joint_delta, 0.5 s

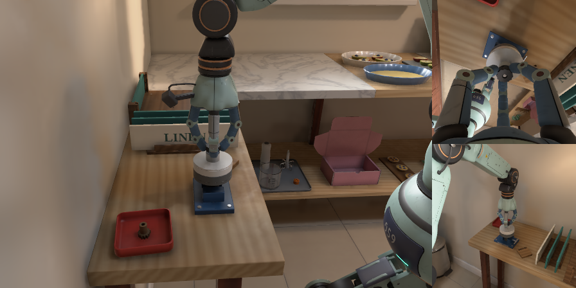R joints 6 12 100 1 57 89, 451 -43 123, 0 0 -100, -9 -100 0, 22, tips 0 -19 146, 19 8 146, -16 7 145. Torso joints 155. Base. Camera 501 572 456, -8 -88 -47, -100 8 1

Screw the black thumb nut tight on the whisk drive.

R501488479500535471557t500466500i526518500m470519501 B500500500
